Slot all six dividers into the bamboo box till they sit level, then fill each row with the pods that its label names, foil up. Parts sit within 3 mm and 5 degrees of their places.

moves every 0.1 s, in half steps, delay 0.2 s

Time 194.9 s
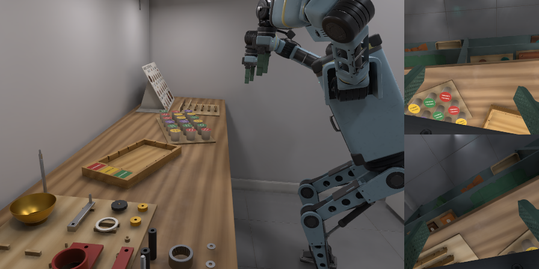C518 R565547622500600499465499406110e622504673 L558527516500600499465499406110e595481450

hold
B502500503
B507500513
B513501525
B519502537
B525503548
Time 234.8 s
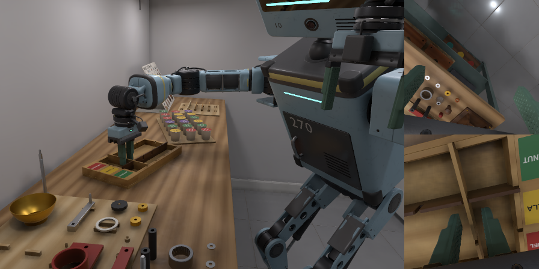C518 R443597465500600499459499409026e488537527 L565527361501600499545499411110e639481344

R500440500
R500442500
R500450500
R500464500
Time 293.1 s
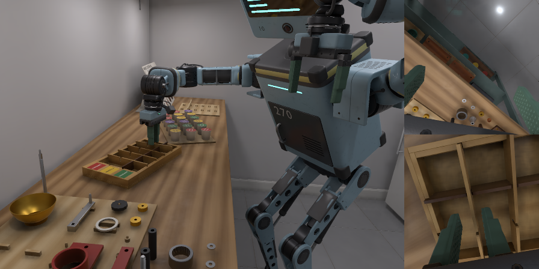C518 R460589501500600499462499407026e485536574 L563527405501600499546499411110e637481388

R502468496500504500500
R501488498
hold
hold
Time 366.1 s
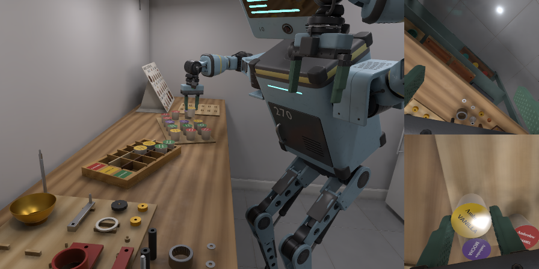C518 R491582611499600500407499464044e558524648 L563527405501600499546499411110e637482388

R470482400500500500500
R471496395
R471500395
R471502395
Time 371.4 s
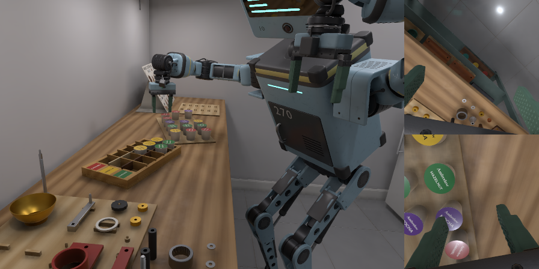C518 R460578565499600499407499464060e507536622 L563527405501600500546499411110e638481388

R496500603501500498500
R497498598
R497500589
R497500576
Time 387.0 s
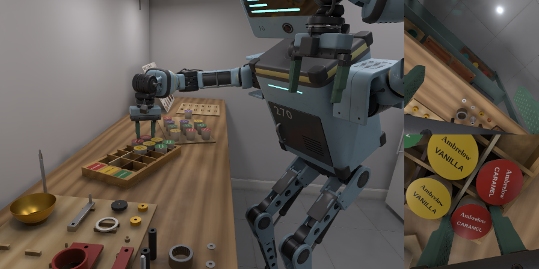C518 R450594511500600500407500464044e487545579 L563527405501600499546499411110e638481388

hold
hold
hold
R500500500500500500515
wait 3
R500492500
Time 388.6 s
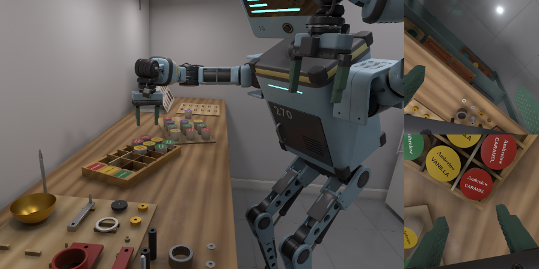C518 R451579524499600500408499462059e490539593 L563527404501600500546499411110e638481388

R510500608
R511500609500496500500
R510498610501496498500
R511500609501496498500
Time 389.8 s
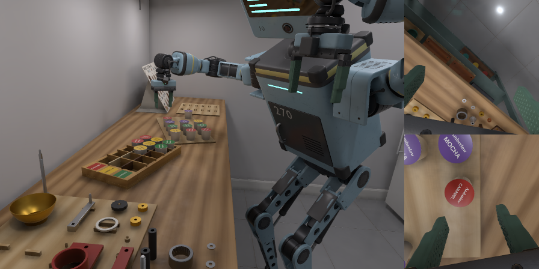C518 R458579592499600500412499453059e521532634 L563527405501600500546499411110e638481388

R502500522
R502500505
hold
hold
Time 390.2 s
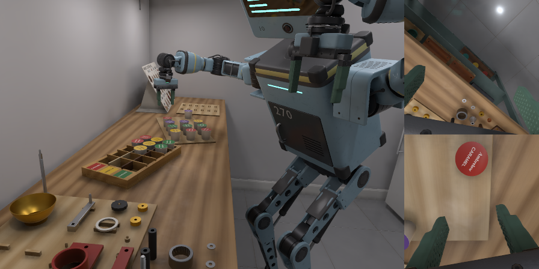C518 R459579602500600500412500452059e527531638 L563527405501600500546499411110e638481388

hold
B501503499
B503508498
B506513496
B508518495
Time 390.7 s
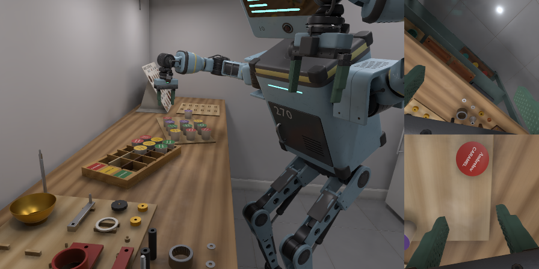C518 R459579602500600500412500452059e527531636 L563527404501600499545499411110e637481386

B509522493
B510525492
R500498500 B511528492
B513531491
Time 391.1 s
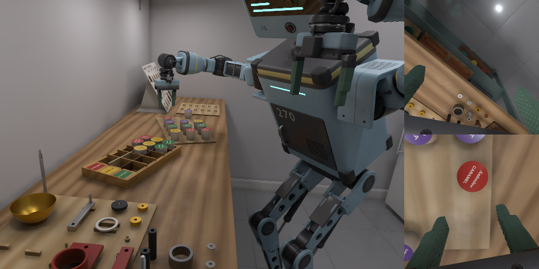C518 R461579596500600500411500454059e529531631 L562527396501600499544499410110e636481379

B514533490
B515535489
B515537489
B515537489
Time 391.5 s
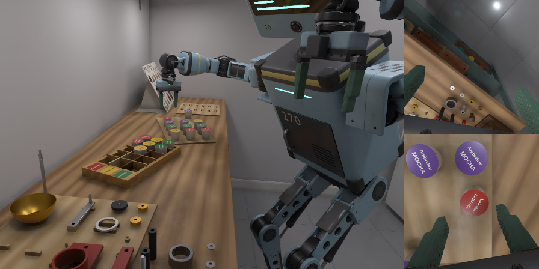C518 R465579584500600500410500457059e534531615 L559527380501600499541499409110e632481360

B515537489
B515536489
B515535489
B514533490
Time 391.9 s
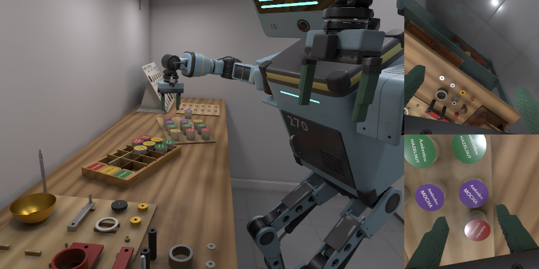C518 R469579571500600500408500460059e539531600 L556527365501600499538499407110e628481342

B513531491
B512528491
B511525492
B509522494
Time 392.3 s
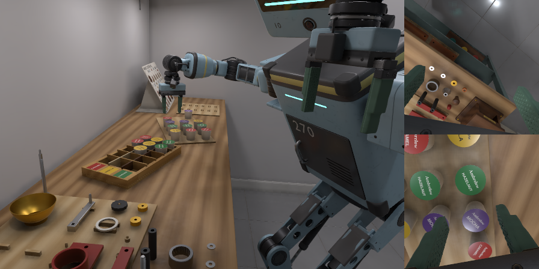C518 R471579560500600500407500463059e543531588 L552527351500600499535499406110e624481327

B507517495
B505513496
B503508497
B501504499
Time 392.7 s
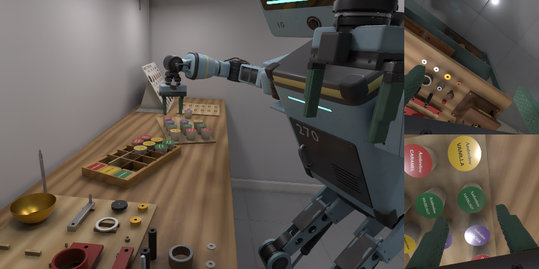C518 R473579554500600500407500464059e544531580 L550527344501600500534499406110e621481318

hold
hold
hold
hold
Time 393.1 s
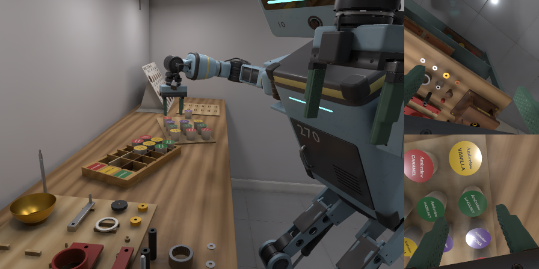C518 R473579553500600500407500464059e545531579 L550527343500600499533499406110e621481317

R500500500500486500500
R501500503500470500500
R500500504500464500500
R500500504498464499500
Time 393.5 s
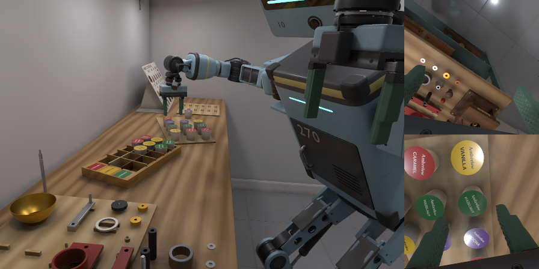C518 R473579554500600500411500454059e545531579 L550527343500600499533499406110e621481317

R500500504498464499500
R501500503500468500500
R499500502500480500500
hold
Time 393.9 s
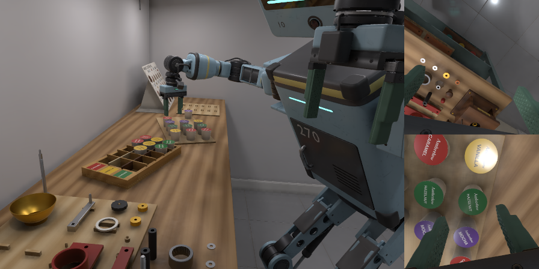C518 R473579554500600499424500435059e545530579 L550527343500600499533499406110e621481317

hold
hold
R500524500
R500550500
R499560502
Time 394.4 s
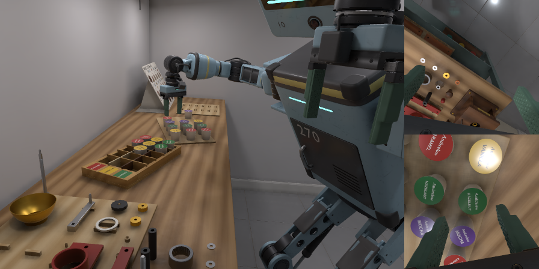C518 R473579554500600499428499430059e545531579 L550527343500600499533499406110e621481317

R497556501
R498544499
R500530500
R500516500
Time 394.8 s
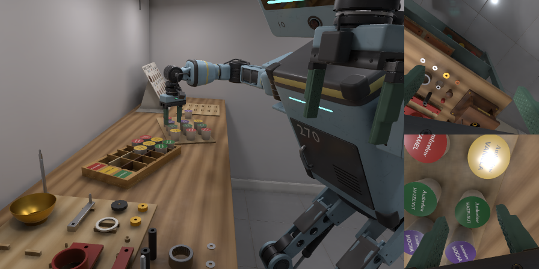C518 R472591555500600500428500431059e545532579 L550527343500600499533499406110e621481317

hold
hold
R500500500500500500483
hold
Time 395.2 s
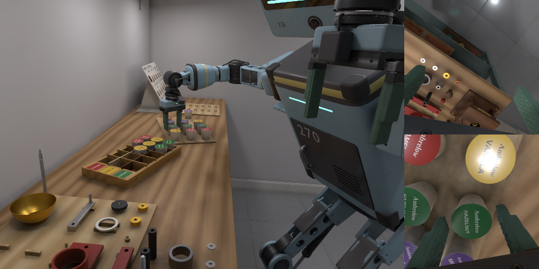C518 R472594555500600499428500431059e544532579 L550527343500600499533499406110e621481317

hold
R500500500500500500497
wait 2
R500478500
R499456497
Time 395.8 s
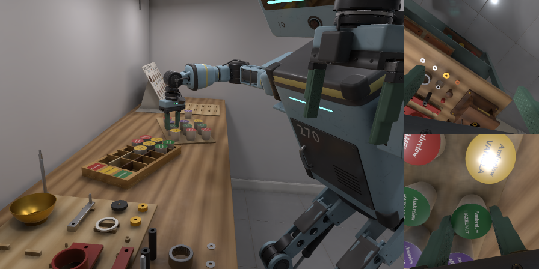C518 R472594555500600499428500431044e544532579 L550527343500600499533499406110e621481317

R498436487500502500500
R494430469500504500500
R488442439500508500500
R483464411500512500500
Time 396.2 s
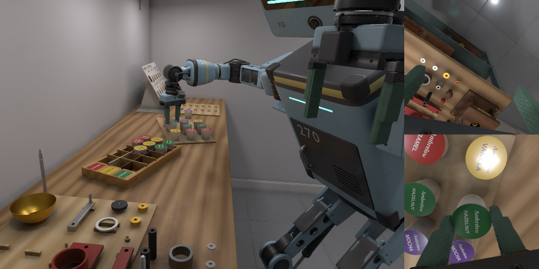C518 R472586554500600499428499431044e544531579 L550527343500600499533499406110e621481317

R479484397500512500500
R477496392500512500500e434516462
R478502390500512500500
R480500391500512500500
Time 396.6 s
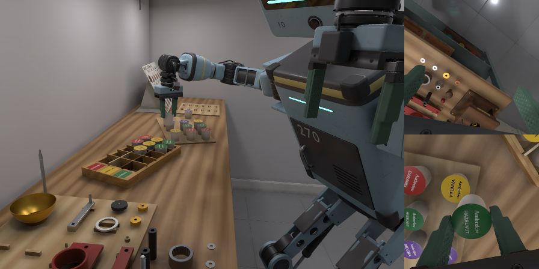C518 R468577533500600499422500437044e531535572 L550527343501600499533499406110e621481317

R480502391500512500500
R480502391499512502500
R480502391499512502500
R480502391500512500500
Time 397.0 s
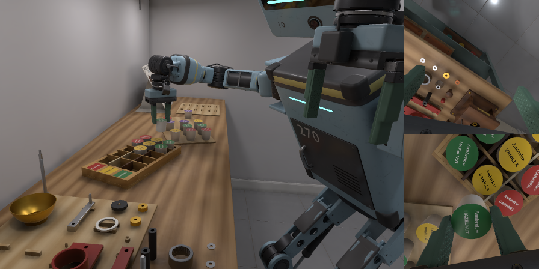C518 R464577512500600500417500444044e520538563 L550527343501600499533499406110e621481317

R479502393500512500500
R479502393500512500500e447500417
R480502391499512502500
R480502391499512502500
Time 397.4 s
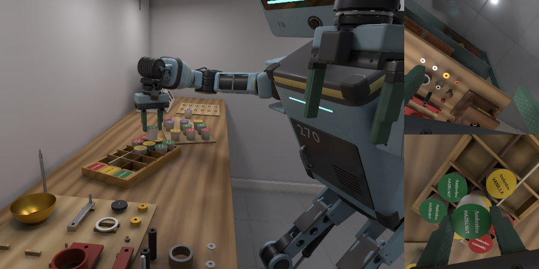C518 R459578486500600500412500453044e504541542 L550527343501600499533499406110e621481317

R481502401500510500500
R483502411500510500500
R487502427499508502500
R490500447499506502500
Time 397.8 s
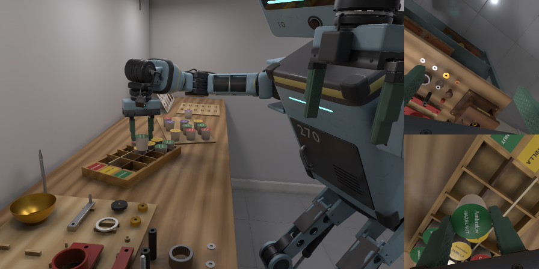C518 R455578463500600500408500461044e496541522 L550527343501600499533499406110e621481317

R495498472
hold
hold
hold
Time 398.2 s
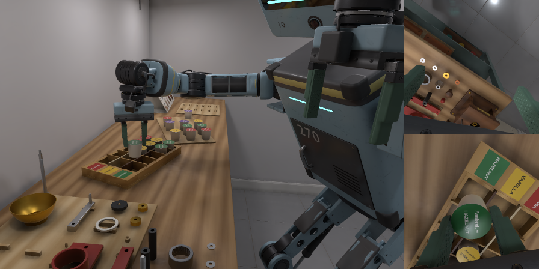C518 R453578453500600500407500464044e494540516 L550527343501600499533499406110e621481317

hold
hold
R498528499
R498554499
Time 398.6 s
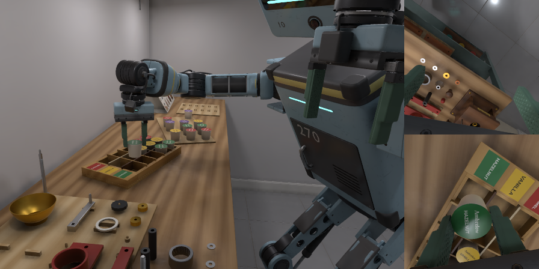C518 R453578453500600500407500464044e494540516 L550527343501600499533499406110e621481317

R497562501
R497554501
R498542499
R498528499
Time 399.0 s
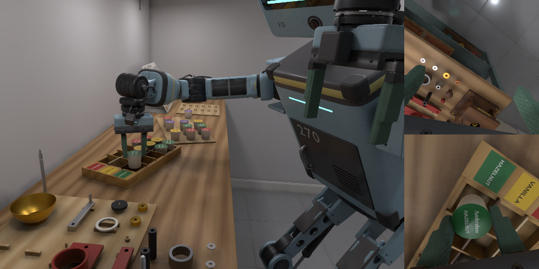C518 R452590453500600500407500464044e495546516 L550527343501600499533499406110e621481317

R500514500
hold
hold
R500502500500500500516
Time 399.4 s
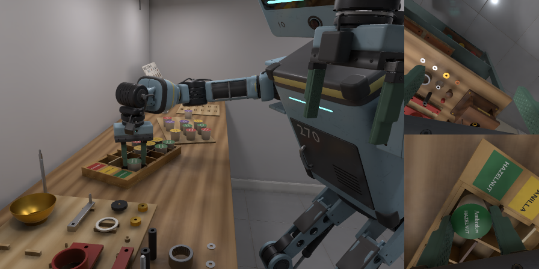C518 R452593453500600500407500464044e496548516 L550527343500600499533499406110e621481317

hold
hold
hold
R500488500
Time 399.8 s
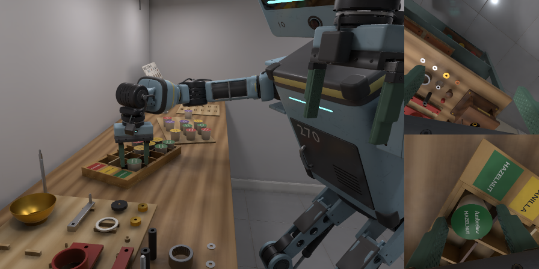C518 R452594453500600500407500464060e496548516 L550527343500600499533499406110e621481317

R500468500
R502450508
R507438524500496500500
R515442547500492500500
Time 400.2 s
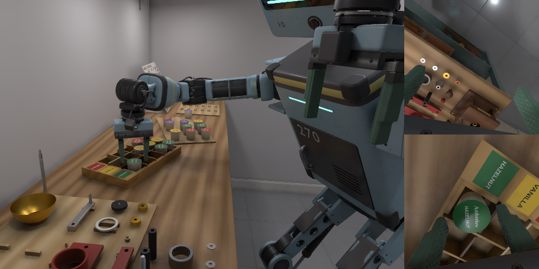C518 R452588454500600500407500464060e495545517 L550527343501600499533499406110e621481317

R525462575500490500500
R531480594498488499500
R534492601500488500500
R536498601501488498500
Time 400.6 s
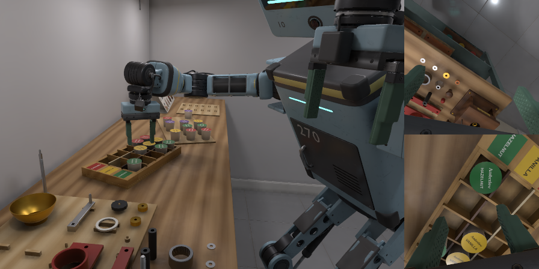C518 R457579466499600500409499458060e497542526 L550527343500600500533499406110e621481317

R536500601501488498500
R536500601501488498500
R534500601500488500500
R534500601500488500500
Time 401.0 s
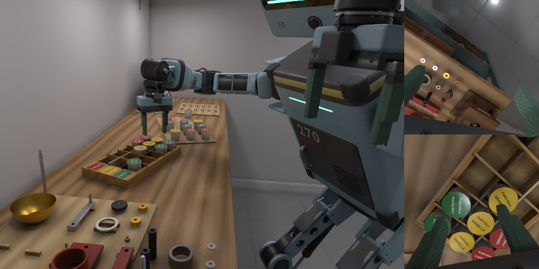C518 R465578491499600500414499449060e510541552 L550527343500600500533499406110e621481317

R536500601501488498500
R536498601501488498500
R534500601501488498500
R536500601501488498500
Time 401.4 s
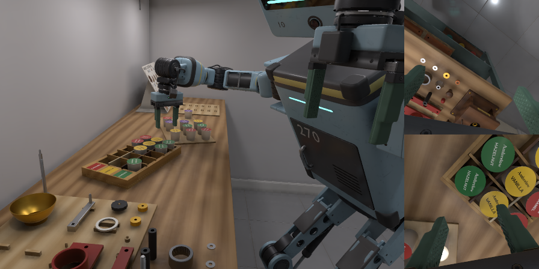C518 R472578510499600499418499442060e521539564 L550527343500600500533499406110e621481317

R535500603500488500500
R536498601500488500500
R536498601501488498500
R534498596501488498500e572478526
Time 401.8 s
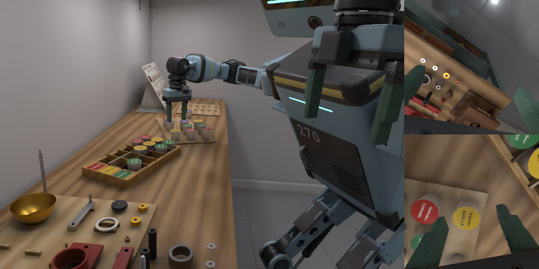C518 R481578535499600499425499434060e544531579 L550527343500600499533499406110e621481317

R530500587501490498500e567480518
R526500573500492500500e551484512
R520500559501492498500
R511498538
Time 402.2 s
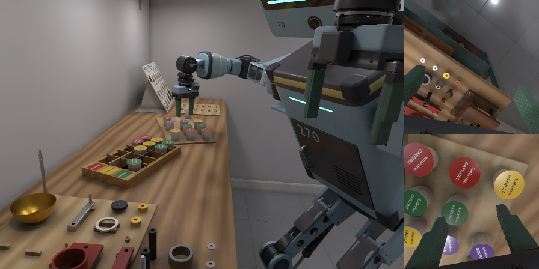C518 R488579554500600499430499429060e559526583 L550527343501600499533499406110e621481317

R507502517
hold
hold
hold
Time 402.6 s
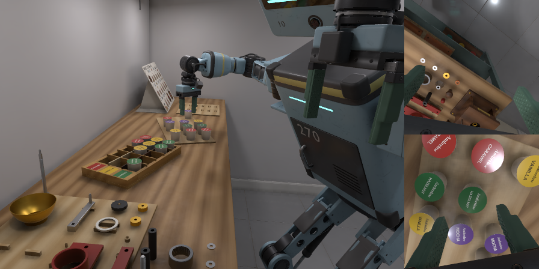C518 R489579559500600499432500427060e562525584 L550527343501600499533499406110e621481317

R498526499
R499552497
R501560498
R500556500
R500546500
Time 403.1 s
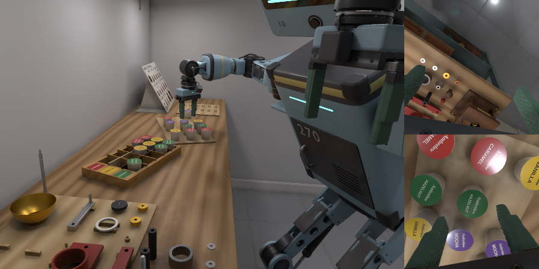C518 R489586559500600500431500427060e561525584 L550527343500600499533499406110e621481317

R501532498
R501516498
hold
hold
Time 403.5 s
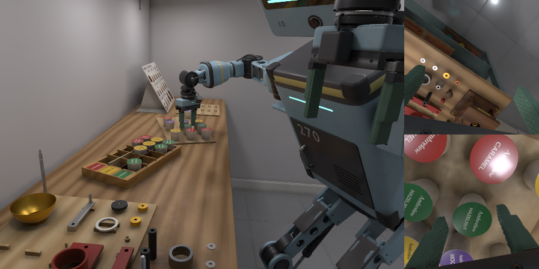C518 R489594559500600500431500427060e560525584 L550527343500600499533499406110e621481317

R500498500500498500482
hold
R500500500
hold
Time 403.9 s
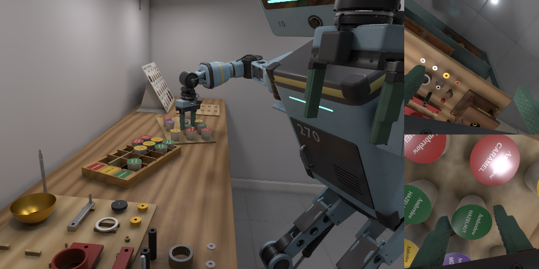C518 R489595559500600500432500427046e560525584 L550527343500600499533499406110e621481317

hold
R500500500500502500497
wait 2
R500480500
R498458499
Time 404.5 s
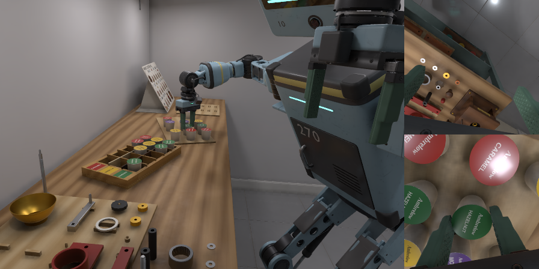C518 R489595559500600500431500427044e560525584 L550527343500600499533499406110e621481317

R495440488
R491432475499504502500
R481442447500510500500
R472460418500512500500
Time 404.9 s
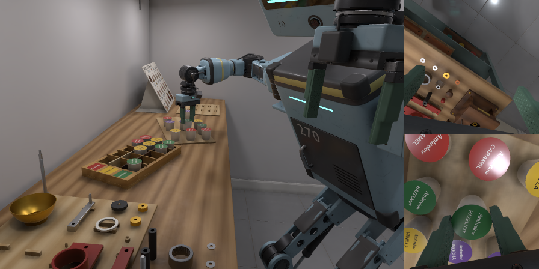C518 R489586558500600500431500427044e561524584 L550527343500600499533499406110e621481317

R467480402500514500500
R466496399500514500500
R465502397500514500500
R464502399500514500500
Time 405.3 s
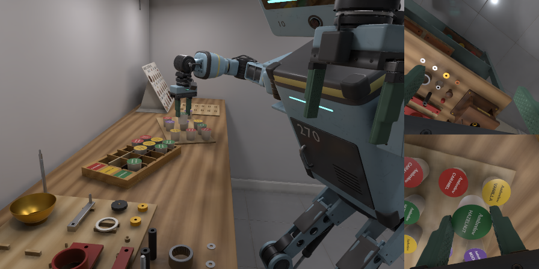C518 R483577539500600500425499434044e545530579 L550527343501600499533499406110e621481317

R466500399499514502500
R467500398499514502500e421526448
R465502397499512502500e420520438
R465502397500512500500e424520434
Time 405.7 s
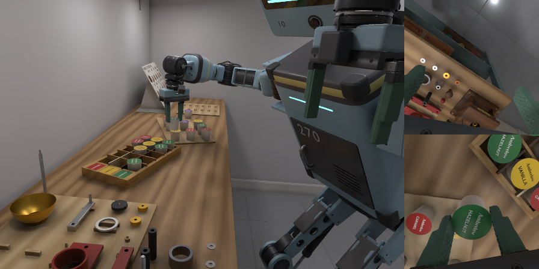C518 R475577517499600500418499443044e527537569 L550527343501600499533499406110e621481317

R467502398498514499500e427514426
R466500399500514500500
R467500398499514502500
R469502399499514502500
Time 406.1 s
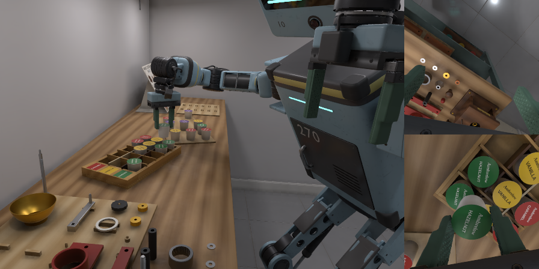C518 R468577495500600500413500451044e511540553 L550527343501600499533499406110e621481317

R468502408500512500500
R472500417500510500500e461492424
R479502434499508502500e473482444
R484500450499506502500e481486455
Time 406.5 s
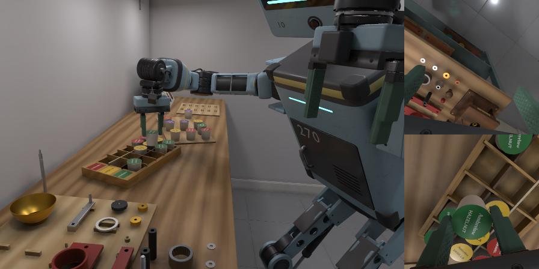C518 R461577476500600500409500459044e502542539 L550527343500600499533499406110e621481317

R491500475e489494474
R498500492
hold
hold
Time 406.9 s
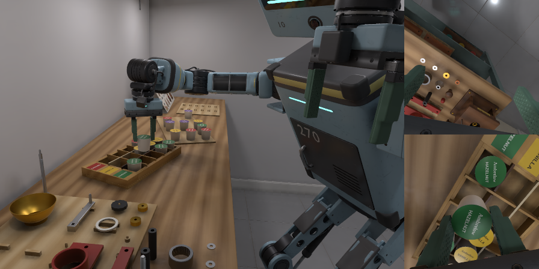C518 R458578465500600500407500464044e498539529 L550527343501600499533499406110e621481317

hold
hold
R500528500
R500554500
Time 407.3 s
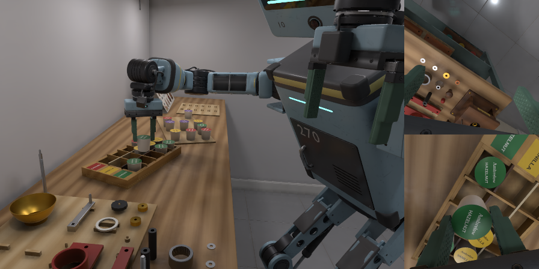C518 R458578465500600500407499463044e498539529 L550527343501600499533499406110e621481317

R500564500
R501556498
R501542498
R503528499
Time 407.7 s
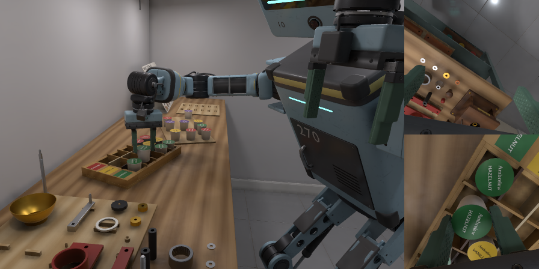C518 R458590465500600500407500463044e498544529 L550527343501600499533499406110e621481317

R500514500
hold
hold
hold
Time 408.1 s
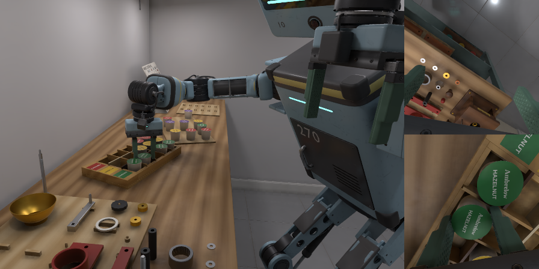C518 R458593465500600500407500464044e499546530 L550527343500600499533499406110e621481317

R500502500500502500515
hold
R500500500500500500500
hold
R500488500
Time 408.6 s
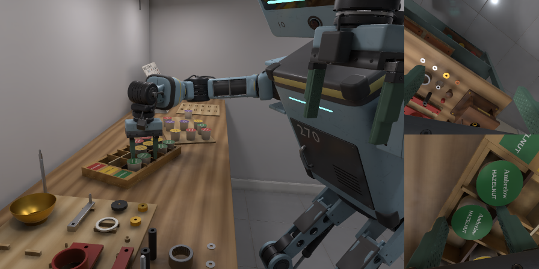C518 R458594465500600500407500464059e499546530 L550527343500600499533499406110e621481317

R500470500
R502452508
R509440521
R522442544
